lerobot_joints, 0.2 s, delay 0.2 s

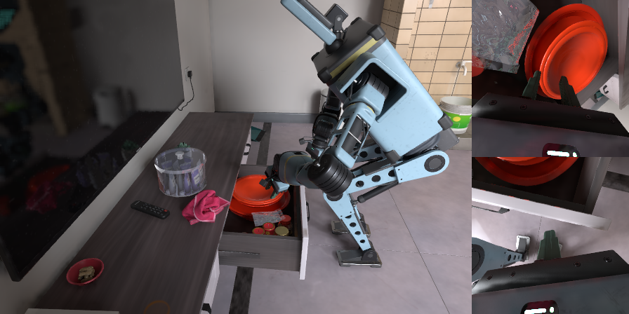R joints 42 28 -74 129 -4 -93 -129, 245 -66 395, 23 10 -97, 41 -91 0, 0. L joints 80 54 -83 119 -143 48 106, 428 164 407, 25 -38 -89, 49 -75 45, 38. Torso joints 141. Base. Camera 404 1343 1182, 13 -88 -46, -99 -13 -3
{"right_j1.pos": 42.2, "right_j2.pos": 28.5, "right_j3.pos": -73.7, "right_j4.pos": 129.4, "right_j5.pos": -4.2, "right_j6.pos": -92.6, "right_j7.pos": -128.6, "right_grip.pos": 0, "left_j1.pos": 79.8, "left_j2.pos": 54.4, "left_j3.pos": -83.1, "left_j4.pos": 118.9, "left_j5.pos": -143.0, "left_j6.pos": 47.9, "left_j7.pos": 106.1, "left_grip.pos": 34, "t1.pos": 140.5, "forward.pos": 0.0, "left.pos": 0.0, "turn_left.pos": 0.0}

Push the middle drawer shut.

{"right_j1.pos": 42.2, "right_j2.pos": 28.5, "right_j3.pos": -73.7, "right_j4.pos": 129.2, "right_j5.pos": -4.2, "right_j6.pos": -92.5, "right_j7.pos": -128.6, "right_grip.pos": 0, "left_j1.pos": 81.0, "left_j2.pos": 58.3, "left_j3.pos": -79.8, "left_j4.pos": 128.6, "left_j5.pos": -142.8, "left_j6.pos": 61.5, "left_j7.pos": 120.7, "left_grip.pos": 34, "t1.pos": 141.2, "forward.pos": 0.0, "left.pos": 0.2, "turn_left.pos": 0.0}
